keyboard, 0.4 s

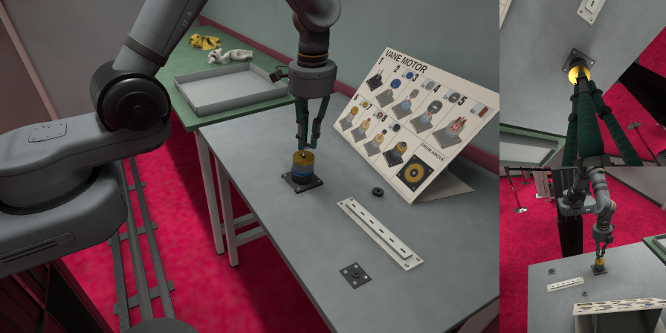R 125 400 626, 1 100 -1, 16 -1 -99, 20. Base. Camera 535, -3 60 80, 100 5 0

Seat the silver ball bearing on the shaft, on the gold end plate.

> a3 f13 w6 q3 x10
